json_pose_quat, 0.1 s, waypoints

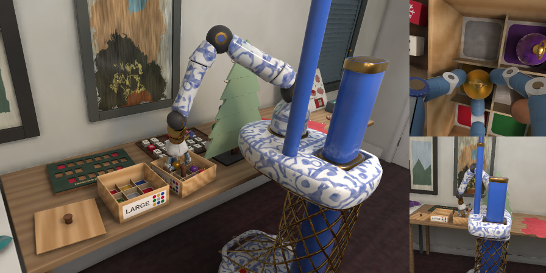R 358 327 52, 26 -19 -95, -92 26 -30, 33, tips 0 -24 147, 22 12 146, -21 12 146. Base. Camera -538 944 707, 69 -59 -43, -63 -78 6
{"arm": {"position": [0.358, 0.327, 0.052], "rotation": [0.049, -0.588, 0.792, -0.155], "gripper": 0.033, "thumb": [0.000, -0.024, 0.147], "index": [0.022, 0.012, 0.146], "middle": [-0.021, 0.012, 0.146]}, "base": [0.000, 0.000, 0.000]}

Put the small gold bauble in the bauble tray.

{"arm": {"position": [0.358, 0.327, 0.051], "rotation": [0.046, -0.586, 0.794, -0.153], "gripper": 0.031, "thumb": [0.000, -0.025, 0.147], "middle": [-0.022, 0.012, 0.146]}}
